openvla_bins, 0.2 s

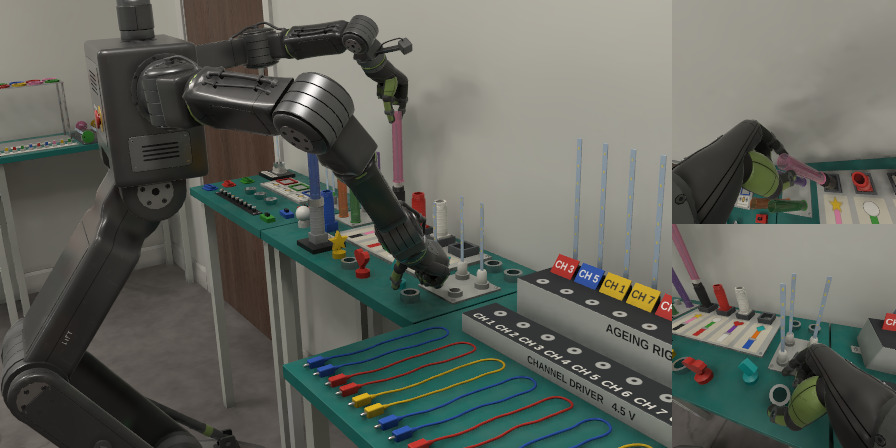R 140 105 1478, -24 64 73, 87 -19 45, 30, tips 15 16 124, 15 78 125, 6 44 74, -10 40 66, -21 39 60. L 138 -249 1819, 7 95 31, -58 29 -76, 9, tips 15 -31 124, 15 -64 125, 7 -45 63, -10 -43 56, -22 -42 51. Base. Camera 1352, -6 -95 -31

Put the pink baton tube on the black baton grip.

128 128 128 128 128 128 78 128 128 128 128 128 128 128 128 128 128 128 128 128 128 128 128 131 129 128 128 128 0 128 128 128 128 128 128 128 128 128 128 128 128 128 128 128 128 128 128
